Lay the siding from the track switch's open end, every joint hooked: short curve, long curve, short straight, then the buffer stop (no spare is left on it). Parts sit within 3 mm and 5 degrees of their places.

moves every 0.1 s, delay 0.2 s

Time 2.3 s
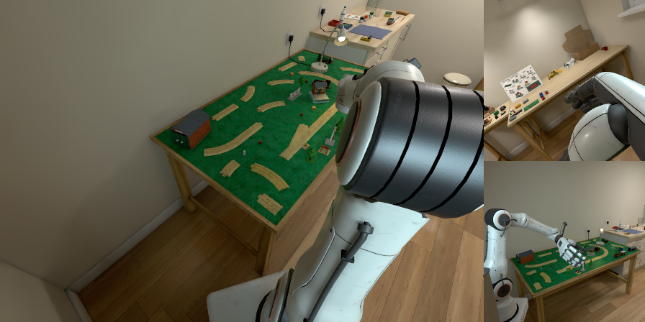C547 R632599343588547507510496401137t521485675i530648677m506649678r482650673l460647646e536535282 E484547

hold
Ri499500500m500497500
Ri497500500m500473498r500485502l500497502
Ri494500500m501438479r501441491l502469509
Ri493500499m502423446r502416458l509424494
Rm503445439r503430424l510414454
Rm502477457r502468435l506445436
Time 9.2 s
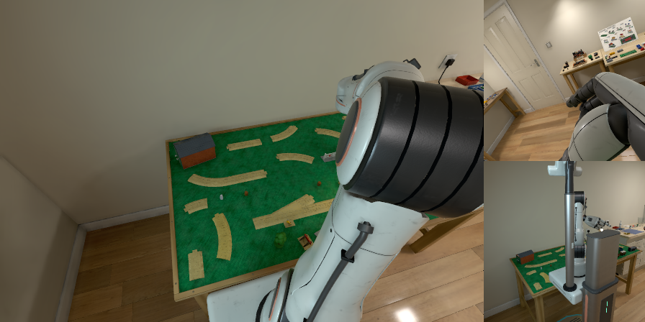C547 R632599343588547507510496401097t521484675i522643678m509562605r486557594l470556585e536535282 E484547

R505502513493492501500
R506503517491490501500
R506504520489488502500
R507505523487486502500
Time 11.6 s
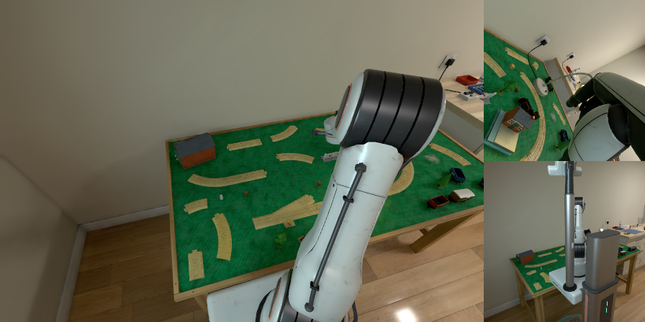C547 R622658411552586499552469580097t521484675i522643678m509562605r486557594l470556585e546545308 E484547

R483532505485473503500
R487528503488475504500
R490523503490477505500
R490520502492477505500
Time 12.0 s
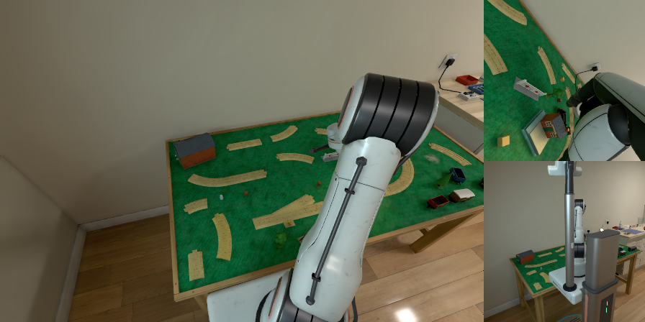C547 R614675415552586496515496599097t521484675i522643678m509562605r486557594l470556585e550549313 E484547

R490518501493477504500
R489516500494477504500
R490514500496477504500
R490513499497478504500
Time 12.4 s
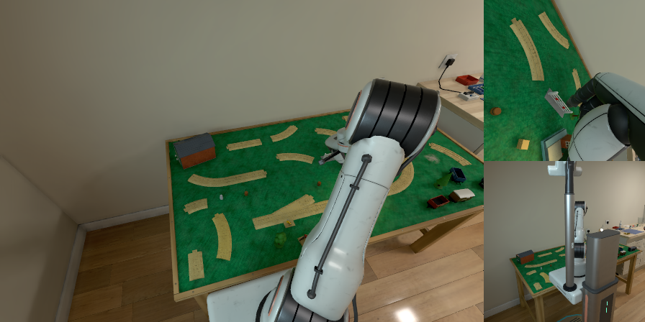C547 R609686416548588501479510597097t521484675i522643678m509562605r486557594l470556585e555553316 E484547

R490512497498479504500
R490510496500480504500
R491508496501480504500
R491507496501481504500
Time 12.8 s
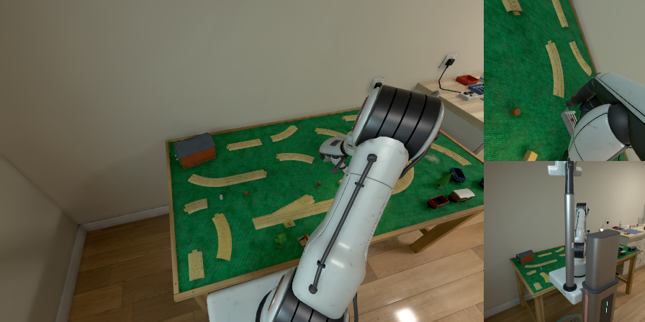C547 R604692416541590511448514584097t521484675i522643678m509562605r486557594l470556585e560557318 E484547

R492506495501483503500
R492505495502484503500
R493504495502485503500
R494502495503486503500
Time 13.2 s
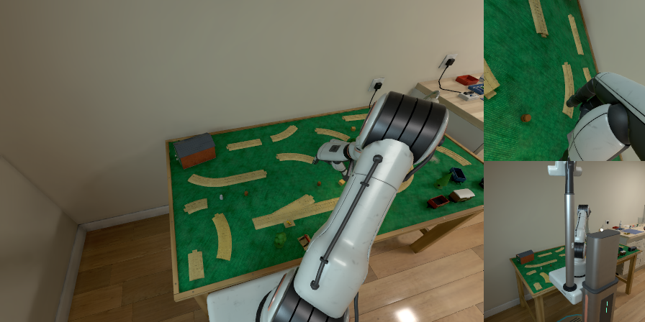C547 R599696415533592523426510566097t521484675i522643678m509562605r486557594l470556585e565560319 E484547

R494501495503487502500
R495501495503489502500
R496501496502490502500
R496501496502491502500
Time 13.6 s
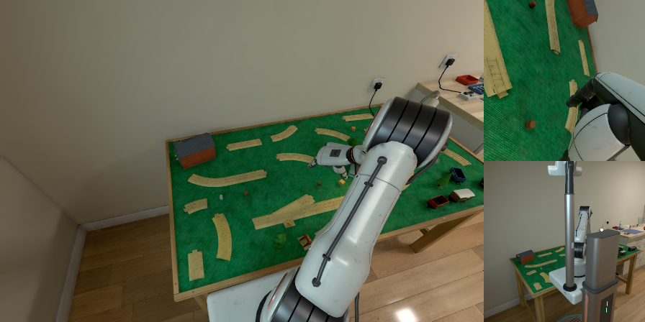C547 R596697414523591533412505548097t521484675i522643678m509562605r486557594l470556585e568563320 E484547

R496500496502493501500
R497499497502495501500
R497499497502496501500
R498500498501497501500
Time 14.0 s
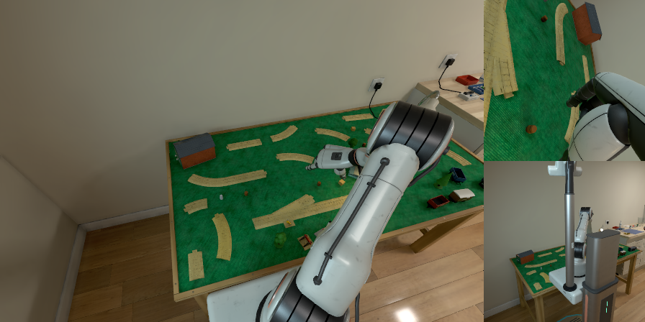C547 R594698413517591539407502536097t521484675i522643678m509562605r486557594l470556585e571565321 E484547

hold
R500499499
hold
hold
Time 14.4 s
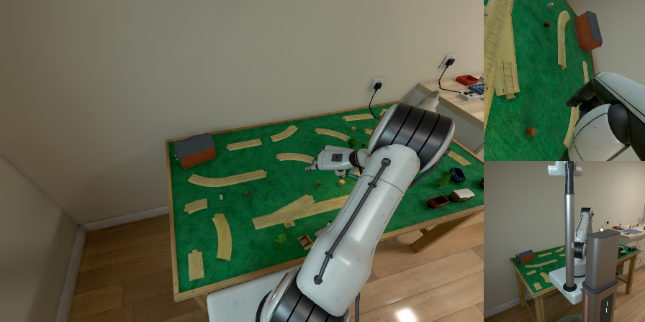C547 R593698413514590541405500532097t521484675i522643678m509562605r486557594l470556585e572566321 E484547

hold
hold
hold
R498498498
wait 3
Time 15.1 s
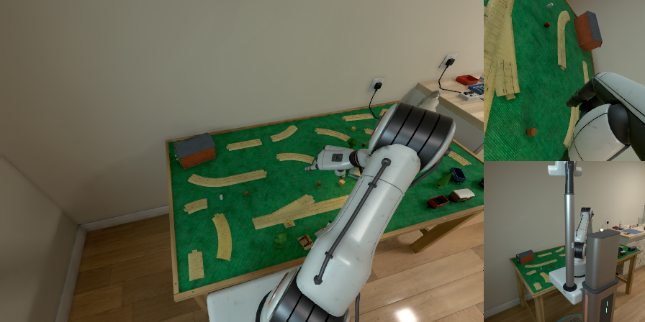C547 R593698412514590541405500532097t521484675i522643678m509562605r486557594l470556585e572566321 E484547

R499511499t500503501i500499500
R499522499t500509501i500493500
R500525500t500511502i500491500
R500519500t500512500i500492499
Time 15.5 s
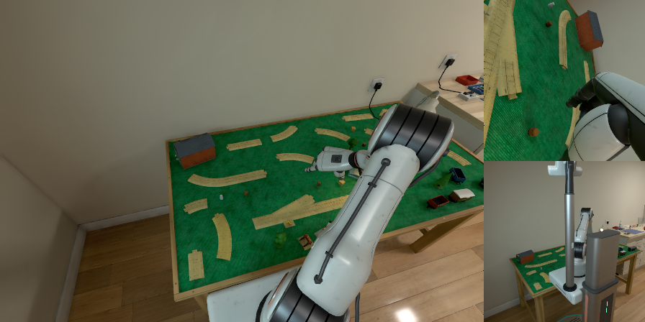C547 R593701412513590541405500532094t522486676i522640679m509562605r486557594l470556585e572567321 E484547

R499511498t500511500i500492499
Rt500510500i500489500
Rt499511500i499488500
Rt499511500i499488500
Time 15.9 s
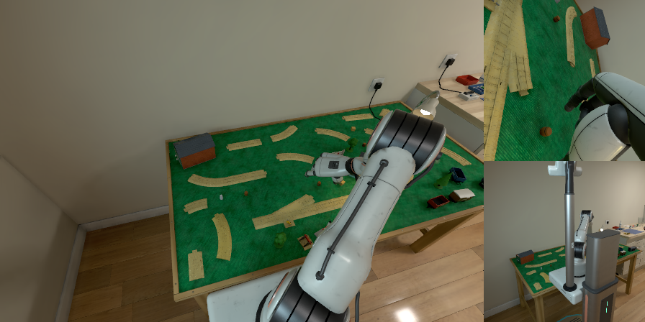C547 R593709412514590541405500532072t522502677i522628678m509562605r486557594l470556585e574572324 E484547

Rt500510500i500489496
R499505500t500510500i500488488
R499515501t501509496i502488480
R499520501501499499500t500509491i502489483
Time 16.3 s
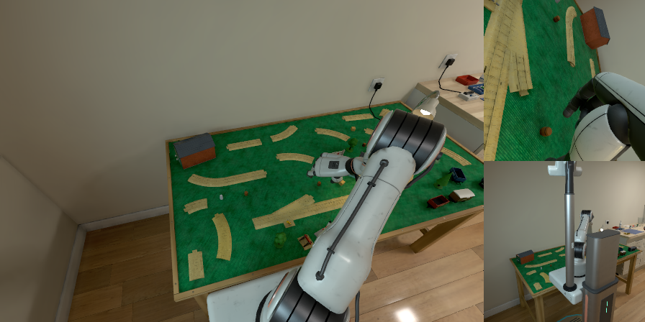C547 R593709412514590541405500532052t521514677i521612676m509562605r486557594l470556585e574572324 E484547

R500519501501499499500t501510483i502490491
R499516500t501507485i501497497
R499513499i501496500
R499507499t501507494i500498500
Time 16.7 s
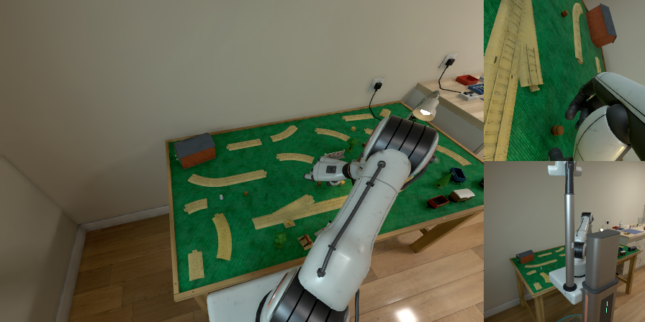C547 R593717413514590541405500531030t523528664i524597657m509562605r486557594l470556585e576577327 E484547

Rt500502501i500499500
Rt501508498i501493497m500500498r500500498l501500498
Rt501514496i502485494m500500495r500500496l501500496
Rt502523490i504479490r500500496
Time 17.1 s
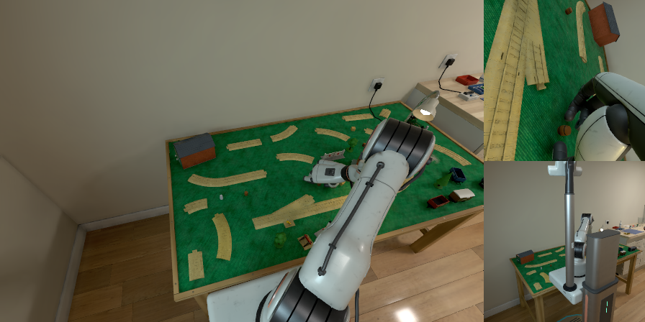C547 R593720413514590541405500531024t523533657i524595656m509562605r486557594l470556585e577580328 E484547

Rt502517492i503484494m500500495r500500496l501501496
Rt500491502i498507506m500500505r500500504l500500503
R500499499t500492502i498505505m500500505r499500504
Rt500494502i499503503m500500501r499501501l500500501
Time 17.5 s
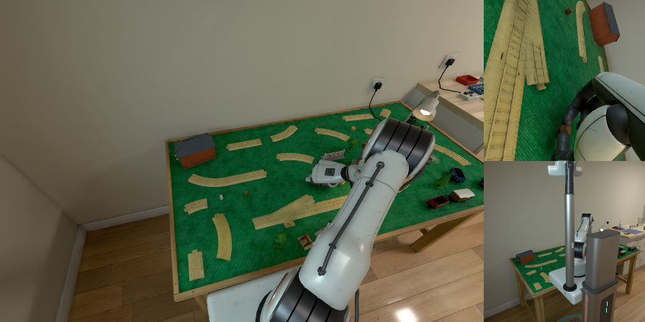C547 R593720413514590541405500531003t524548652i527581651m509562599r486557589l470556580e577580328 E484547

Rt501505499i501494499m500500495r500500496l501500496
Rt501507498i501493498r500500496l501501496
Rt500508501i500498501m500500504r500500503l500499503
Rt499499502i499503502
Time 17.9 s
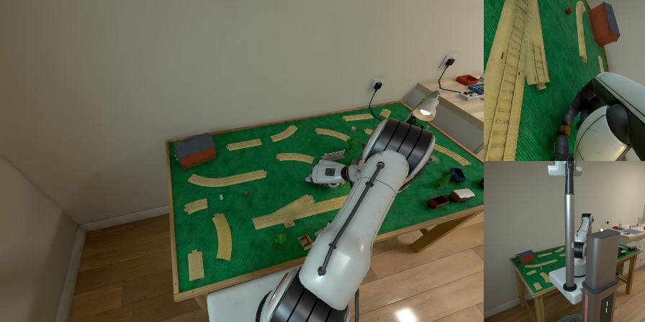C547 R593720413514590541405500531007t525544653i526582655m509561600r486557590l470556581e577580328 E484547

Rt500500501i500500501m500501504r500500503l500499503
Rt501502499i501496498m500501497r500501497l501501498
Rt501506498i501493498m500500495r500500496l501501496
Rm500500495r500500496
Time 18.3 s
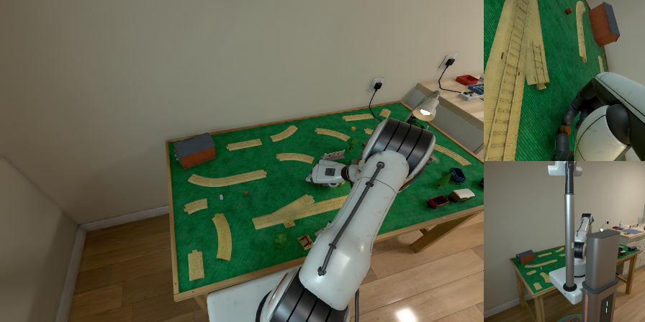C547 R593720413514590541405500531005t524546654i526583656m509561604r486557593l470555584e577580328 E484547

Rt500506498m500500496r500500496l501501496
Rt500506498i501495498m500500496r500500496
Rm500500496r500501496l501501497
Rt501506498m500500496r500501496l500501497
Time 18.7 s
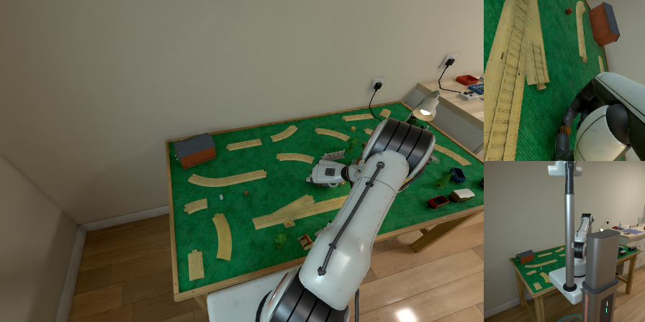C547 R593720413514590541405500531003t524548654i526581656m509562598r486557587l470557579e577580328 E484547

Rm500500496r500501496l500501497
R497498501m500500496r499501496l500501497
R492496504
R486495507m500502498r499502498l500501498
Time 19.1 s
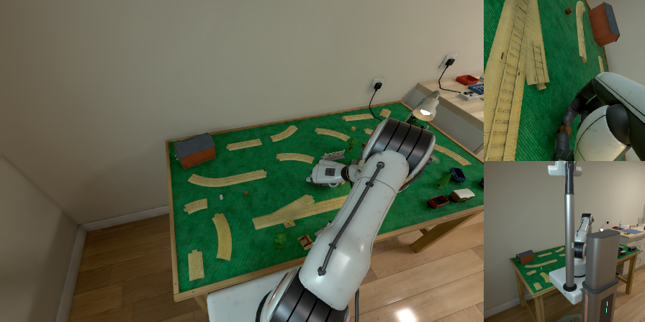C547 R593720413514590541405500531002t524548654i526581656m509562592r486558583l470558575e577580328 E484547

R483496508
R483499508
R487502506m500501499r500502499l500500499
R492503504
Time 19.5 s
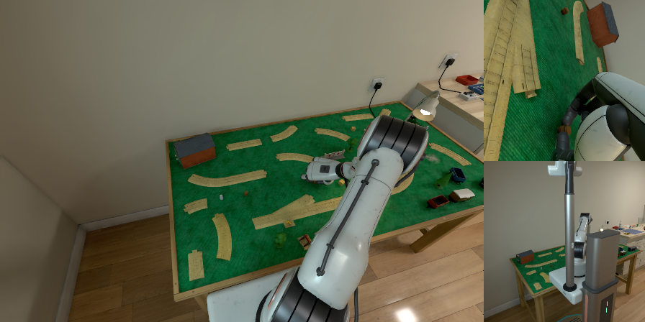C547 R587719416514590541405501531003t524548654i526581656m509564590r486560580l469559573e574579330 E484547

R497501501
hold
hold
Rt501504498i501496498
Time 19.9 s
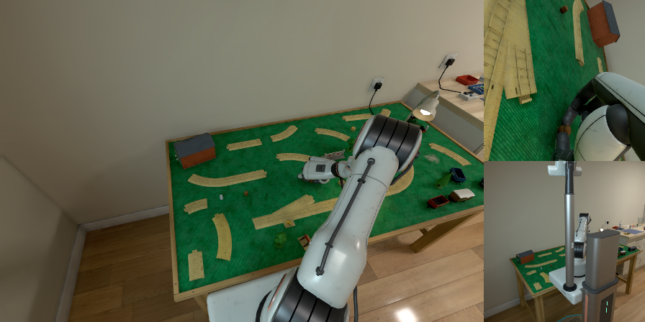C547 R584720418514590541405501531004t524548654i526581656m509564589r486561580l469559572e573579331 E484547

R499499499t500501499i500499499
Rt500499500i500501500
Rt500499500i500501500
Rt500498500i500502500
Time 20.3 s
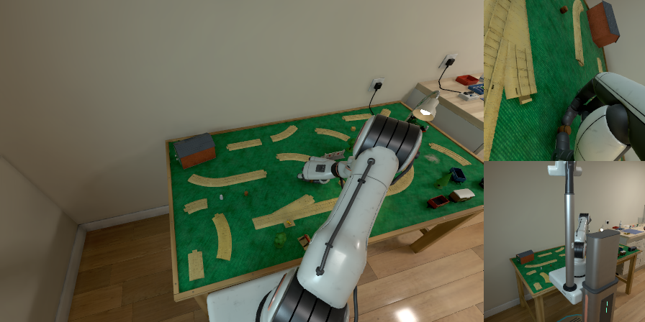C547 R584720418514590541405500531004t524547654i526581656m509564589r486561580l469559572e573579331 E484547

Rt500498500i499502500
Rt500494501i499508500m500499503r500499502l500499502
Rt500491501i499511500m500499508r500500505
Rt500494500i499509500m500499508r500499506l501497507
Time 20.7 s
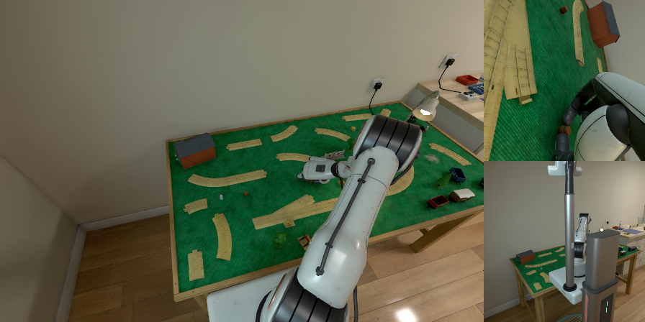C547 R584720418514590541405500531008t524545654i526584656m509564589r486561580l469559572e573579331 E484547

Rt500498500m500500509r500495507l501499504
Rm500499508r500496506l501498508
Rm500499507r500498506l501499506
Rr500501505l501499505
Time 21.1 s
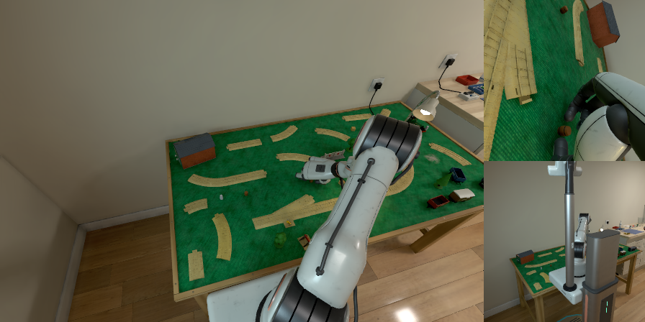C547 R584720418514590541405500531019t524538655i524594656m509563600r486557587l469557578e573579331 E484547

Rr500500503
Rr500500502l501500501
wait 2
R499492499t499495500i499506500
R499485499t499492502i499508502
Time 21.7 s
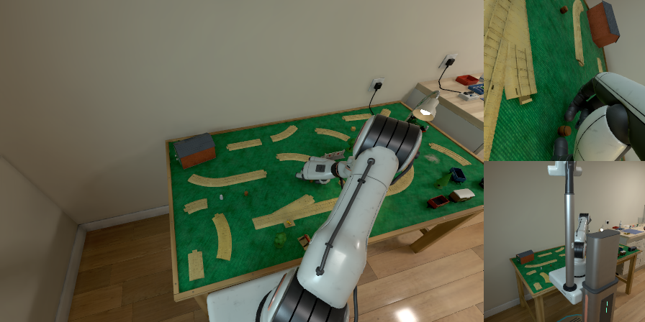C547 R584720418514590541405500531018t524539655i524594656m509562605r486557594l470556584e573579331 E484547

R499481499i499507502
R496481498500499499500
R485482496500494497500
R473484493500488495500
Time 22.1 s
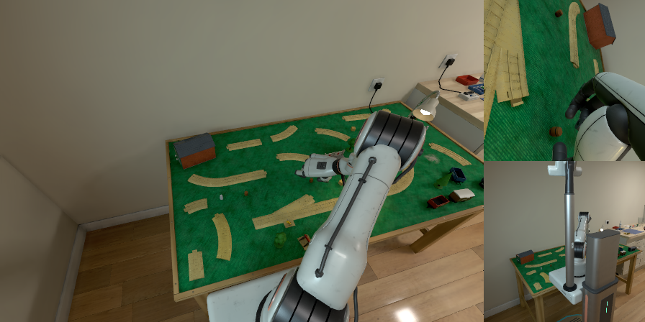C547 R584714418514590542405501531029t523531657i523602658m509562605r486557594l470556584e571576330 E484547

R465489491501485493500
R462492490501484493500
R461495489502483493500
R461496489502483493500
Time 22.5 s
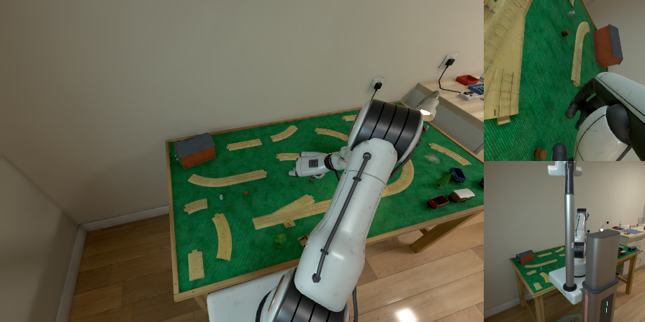C547 R572709415514588545401509514030t523531657i523602658m509562605r486557594l470556584e565568328 E484547

R461497489502483493500
R461496489503483493500
R461497488503484494500
R460497489504484494500
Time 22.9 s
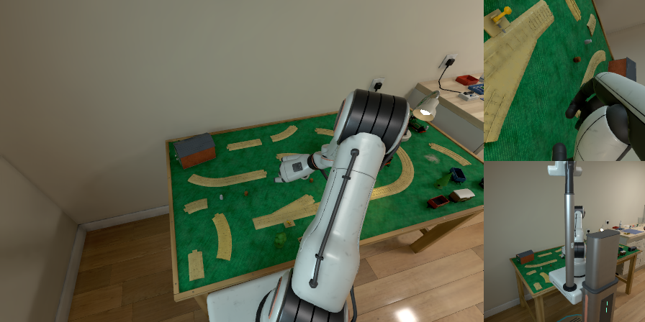C547 R555707411511585552403520489030t523531657i523602658m509562605r486557594l470556584e556563327 E484547

R460498489504483494500
R461498489505483495500
R461497489505483495500
R460497488503483496500
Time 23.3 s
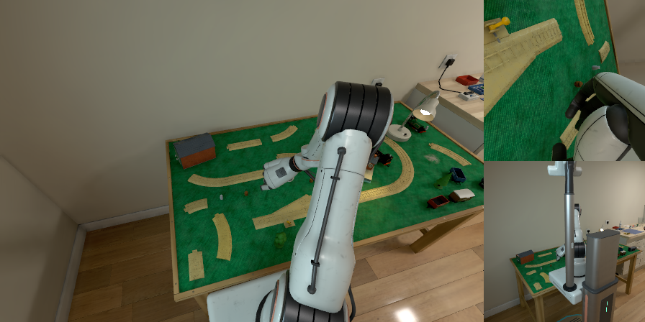C547 R538706407506580559411531466030t523531657i523602658m509562605r486557594l470556584e547558325 E484547

R461497489501483496500
R461497489500482497500
R462497490498482498500
R465497491495483498500
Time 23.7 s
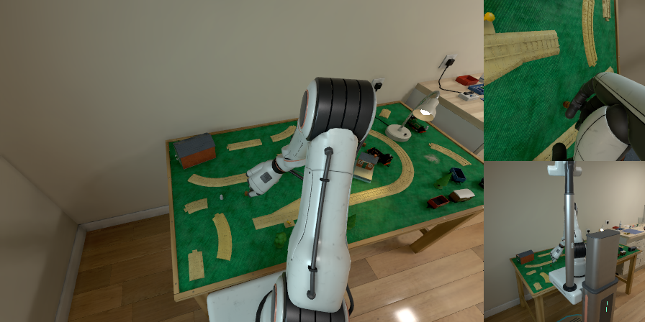C547 R520705402495578563425539446030t523531657i523602658m509562605r486557594l470556584e538555324 E484547

R468497492493483498500
R469497493491484497500
R471498493490485496500
R472498493490486495500
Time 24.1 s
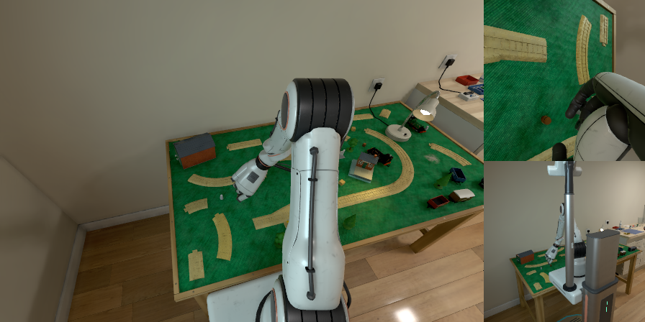C547 R504704398483583554444537426030t523531657i523602658m509562605r486557594l470556584e531555325 E484547

R471498493490486495500
R470498493490486495500
R470498493491486494500
R470497493491485493500
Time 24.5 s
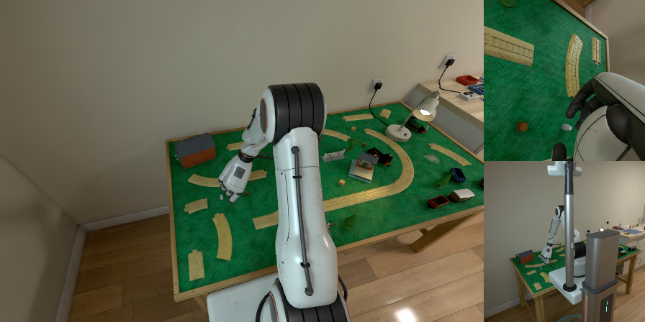C547 R491704394480591536464528411030t523531657i523602658m509562605r486557594l470556584e522560329 E484547

R469497492492486492500
R469498492492486491500
R468498492493486491500
R468499493494486491500
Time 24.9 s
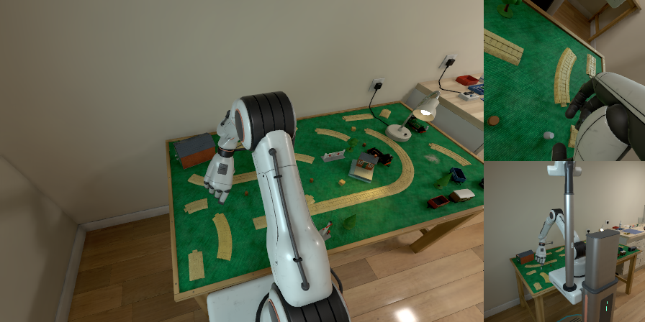C547 R477703390484597520488518402030t523531657i523602658m509562605r486557594l470556584e511567334 E484547

R467499492495486490500
R467500492495487490500
R467502491496487489500
R468506492497486489500
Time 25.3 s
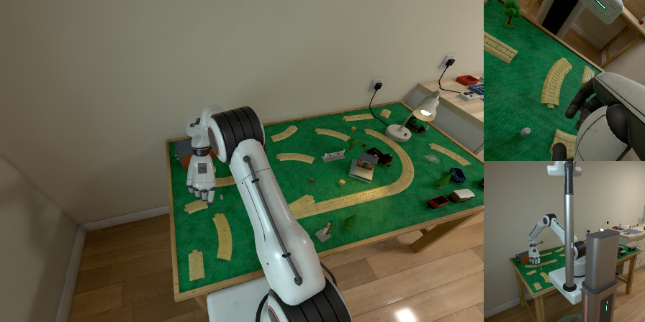C547 R464703386496600508512509401030t523531657i523602658m509562605r486557594l470556584e498577336 E484547

R470514492499487490500
R475521493500488492500
R487523496500492495500
R497520498
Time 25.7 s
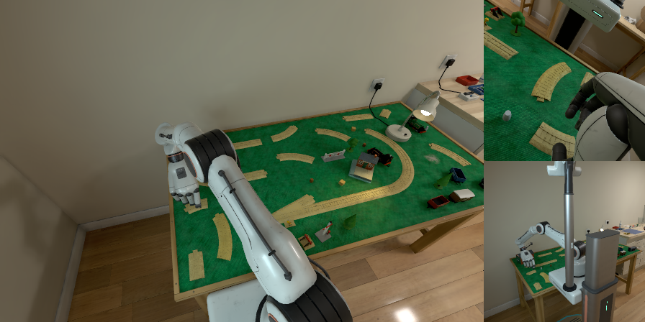C547 R451707383511599505532501405030t523531657i523602658m509562605r486557594l470556584e483592336 E484547

R501511499
hold
hold
R501499500
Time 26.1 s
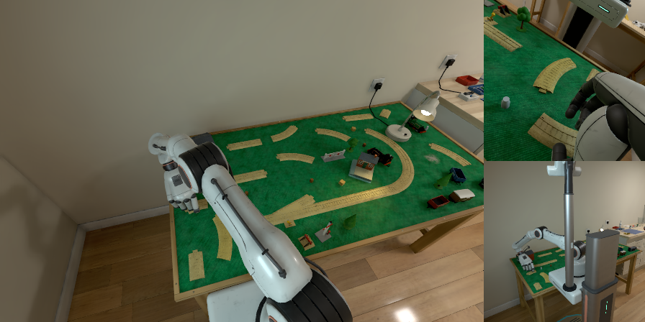C547 R449714382515599505537499407030t523531657i523602658m509562605r486557594l470556584e478602335 E484547

hold
R503503500
R506509499
R507513498
R504513499
